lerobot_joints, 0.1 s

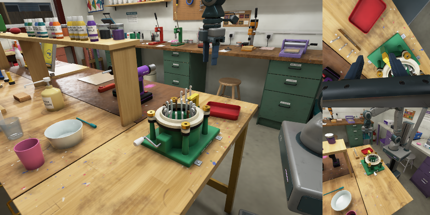R joints 21 7 4 105 -1 68 -57, 465 -123 1136, 0 0 -100, -66 75 0, 54. Torso joints 532. Camera 316 643 1312, 39 -80 -44, -91 -42 -4
{"j1.pos": 20.9, "j2.pos": 7.3, "j3.pos": 4.4, "j4.pos": 104.6, "j5.pos": -0.7, "j6.pos": 68.3, "j7.pos": -57.5, "grip.pos": 49, "t1.pos": 531.9}

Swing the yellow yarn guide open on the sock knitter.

{"j1.pos": 18.4, "j2.pos": 10.1, "j3.pos": 8.6, "j4.pos": 106.5, "j5.pos": -1.3, "j6.pos": 63.8, "j7.pos": -73.3, "grip.pos": 37, "t1.pos": 531.8}
